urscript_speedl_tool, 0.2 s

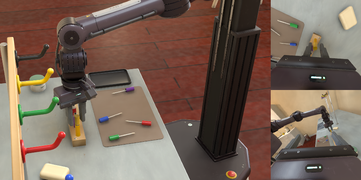R -202 588 1483, 35 7 -93, -87 39 -30, 110. L -151 854 1042, 0 100 0, -84 0 -55, 28. Camera 1724, 2 58 81, 100 -3 0

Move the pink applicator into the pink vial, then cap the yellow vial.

speedl(in_tool([0.000, 0.000, 0.000, 0.00, 0.00, 0.00]), a=5) # right
rq_move(0) # right
speedl(in_tool([0.001, 0.001, -0.004, -0.01, 0.04, -1.77]), a=5) # left
rq_move(190) # left
